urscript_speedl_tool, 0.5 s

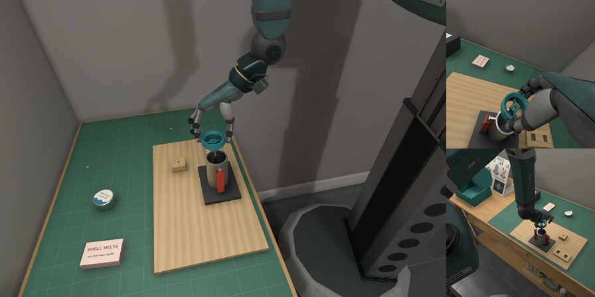R -30 392 500, -2 97 -23, -98 2 18, 57, tips 13 18 127, 23 86 127, 4 95 125. Camera 576, -2 65 76, 100 3 0

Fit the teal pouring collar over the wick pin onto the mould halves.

speedl(in_tool([-0.018, -0.003, 0.050, 0.00, 0.00, 0.02]), a=5)
rq_move(142)
set_thumb([0.000, 0.000, 0.000])
set_index([0.000, 0.000, 0.000])
set_middle([0.000, 0.000, 0.000])
